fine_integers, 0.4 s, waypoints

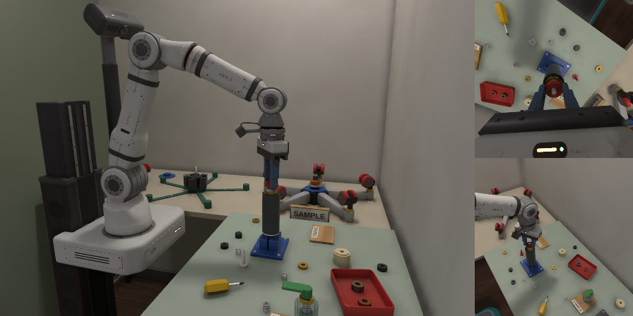R 522 28 203, -1 0 -100, -56 83 0, 33. Camera 704 -822 465, -30 93 -22, 95 31 -1
52243,2800,20274,9225,-29938,-35,3252

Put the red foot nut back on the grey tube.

52250,2809,20253,4429,-31017,80,7
